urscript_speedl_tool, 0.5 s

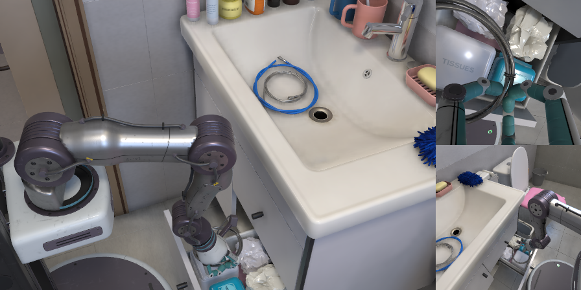R 13 1082 650, 38 92 3, 26 -7 -96, 5, tips 0 -14 111, 6 3 109, -6 3 108. Camera 1572, -1 71 71, 100 1 0

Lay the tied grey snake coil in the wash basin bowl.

speedl(in_tool([0.007, 0.004, -0.035, 0.00, 0.00, 0.00]), a=5)
rq_move(248)
set_thumb([0.000, 0.001, -0.002])
set_index([-0.002, -0.002, -0.004])
set_middle([0.002, -0.003, -0.001])
